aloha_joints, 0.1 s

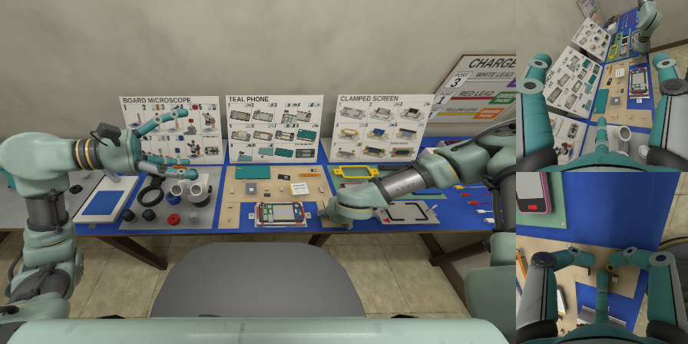R joints 98 43 -143 130 -164 79 113, 414 -289 4, 35 -20 -92, -80 44 -40, 23, tips 0 -19 133, 17 10 132, -17 10 132. L joints 26 41 10 133 -106 91 -129, 404 168 331, 36 -90 -26, -92 -38 3, 142, tips 0 82 147, 71 -41 147, -71 -41 147. Torso joints 332. Base. Head 0 49. Camera 103 0 600, 66 0 -75, 0 -100 0
[0.449, 0.717, 0.180, 2.327, -1.849, 1.588, -2.249, 1.00, 0.000, 0.082, 0.147, 0.071, -0.041, 0.147, -0.071, -0.041, 0.147, 1.709, 0.753, -2.490, 2.272, -2.866, 1.379, 1.970, 0.16, 0.000, -0.019, 0.133, 0.017, 0.010, 0.132, -0.017, 0.010, 0.132, 0.332, 0.000, 0.000, 0.000, -0.002, 0.850]

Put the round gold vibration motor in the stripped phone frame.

[0.450, 0.717, 0.180, 2.328, -1.849, 1.588, -2.248, 1.00, 0.000, 0.082, 0.147, 0.071, -0.041, 0.147, -0.071, -0.041, 0.147, 1.733, 0.769, -2.472, 2.291, -2.824, 1.385, 1.870, 0.18, 0.000, -0.019, 0.133, 0.018, 0.011, 0.133, -0.018, 0.011, 0.133, 0.332, 0.000, 0.000, 0.000, -0.004, 0.848]
